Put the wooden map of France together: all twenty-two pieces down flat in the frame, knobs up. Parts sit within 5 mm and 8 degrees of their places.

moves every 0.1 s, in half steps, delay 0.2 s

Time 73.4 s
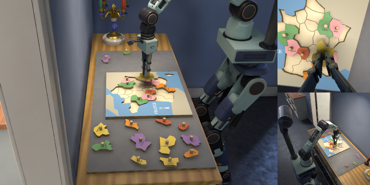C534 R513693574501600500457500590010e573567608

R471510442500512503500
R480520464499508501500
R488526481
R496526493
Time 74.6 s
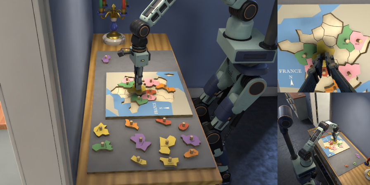C534 R505700557500600500468500595010e566581596

R500516500
R500516500
R500510500
hold
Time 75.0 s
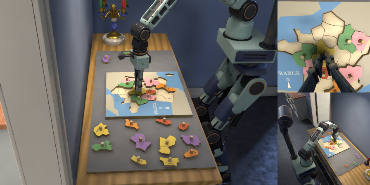C534 R505704557499600500467499594010e566582595

hold
R500500500501500499514
hold
R500502500500500500500
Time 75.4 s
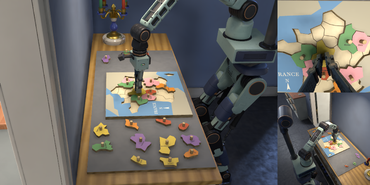C534 R505705557500600500467499594010e565583594

hold
R499488501
R500468500
R498462504
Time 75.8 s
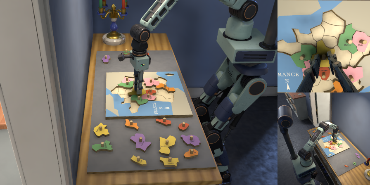C534 R505705557500600501467499594024e565583594

R492472512500504500500
R485486531500510500500
R472490553499518501500
R463494575499526501500
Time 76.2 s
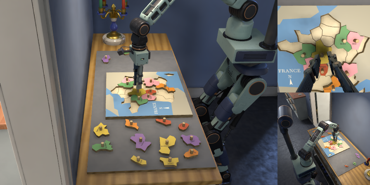C534 R504698559500600501469499595024e567580596

R453498590500532503500
R449500598500534503500
R449500604500534503500
R449500601500534503500
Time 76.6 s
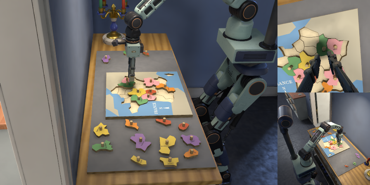C534 R495697576498600500489499599024e565579603

R448500603501534504500
R449500601501534504500
R446500604501534504500
R448500603501534504500
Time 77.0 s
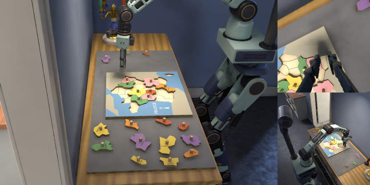C534 R484697599496600501515500599024e561581611

R451500600501534504500
R449500598501534504500
R446500604501536504500
R451500594501532504500
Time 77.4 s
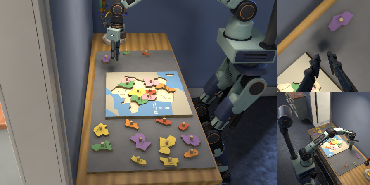C534 R473697622494600503541500591024e556587620

R460500580503526503500
R468504565503522503500
R475510547503516503500
R483514529501510501500
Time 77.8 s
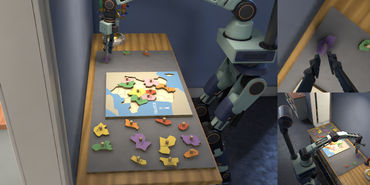C534 R463697642493600505561500580024e551598628

R492516512
R497514503
hold
hold
